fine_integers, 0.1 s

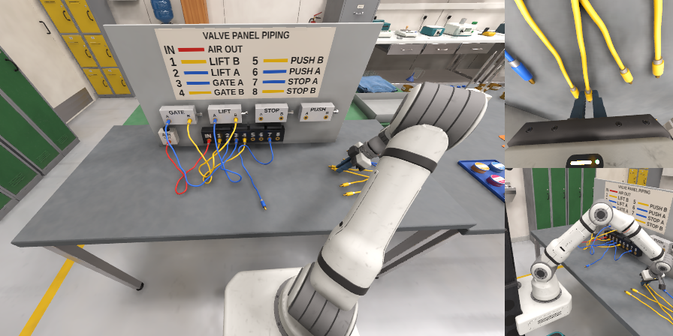R 529 -267 30, 16 48 -86, -95 33 0, 12. Base. Head -3 46. Camera 5 144 597, 70 -4 -72, -6 -100 0
52886,-26709,3008,-15538,21823,4254,1225,0,0,0,-604,7999

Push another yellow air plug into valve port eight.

53985,-23842,5187,-13799,22785,3784,0,11,2,0,-604,7999
